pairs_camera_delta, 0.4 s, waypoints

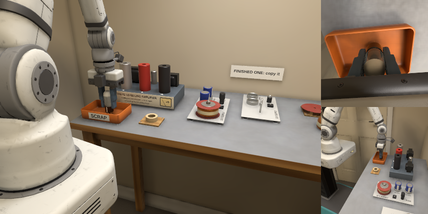R -181 -11 816, 2 92 40, 94 12 -32, 30. Camera 356, -2 -92 -40

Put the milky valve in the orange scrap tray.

position x=+0 y=+0 z=+0 rotation rx=+0.1 ry=+0.0 rz=+0.0 grip=+16
